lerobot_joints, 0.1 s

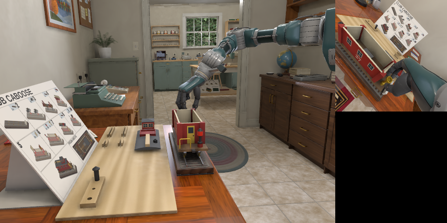R joints 90 66 -108 108 49 -46 58, 570 -264 129, 6 1 -100, 100 7 6, 20, tips 15 27 125, 25 62 126, 6 63 126, -10 43 56, -22 42 51. Torso joints 673. Base. Camera 936 652 358, -28 -93 -23, -95 30 -3
{"j1.pos": 90.4, "j2.pos": 65.8, "j3.pos": -107.8, "j4.pos": 108.5, "j5.pos": 48.7, "j6.pos": -46.1, "j7.pos": 57.9, "grip.pos": 21, "thumb_x.pos": 14.8, "thumb_y.pos": 27.4, "thumb_z.pos": 124.8, "index_x.pos": 25.3, "index_y.pos": 62.2, "index_z.pos": 126.3, "middle_x.pos": 6.0, "middle_y.pos": 63.2, "middle_z.pos": 125.6, "ring_x.pos": -10.2, "ring_y.pos": 42.8, "ring_z.pos": 55.8, "little_x.pos": -22.0, "little_y.pos": 41.7, "little_z.pos": 50.6, "t1.pos": 673.0, "forward.pos": 0.0, "left.pos": 0.0, "turn_left.pos": 0.0}

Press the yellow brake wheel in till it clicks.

{"j1.pos": 90.4, "j2.pos": 65.8, "j3.pos": -107.9, "j4.pos": 108.5, "j5.pos": 48.7, "j6.pos": -46.1, "j7.pos": 57.9, "grip.pos": 33, "thumb_x.pos": 14.8, "thumb_y.pos": 23.6, "thumb_z.pos": 124.8, "index_x.pos": 24.3, "index_y.pos": 70.7, "index_z.pos": 125.4, "middle_x.pos": 5.9, "middle_y.pos": 69.6, "middle_z.pos": 125.6, "ring_x.pos": -10.1, "ring_y.pos": 41.2, "ring_z.pos": 61.6, "little_x.pos": -21.6, "little_y.pos": 40.1, "little_z.pos": 55.3, "t1.pos": 673.0, "forward.pos": 0.0, "left.pos": 0.0, "turn_left.pos": 0.0}
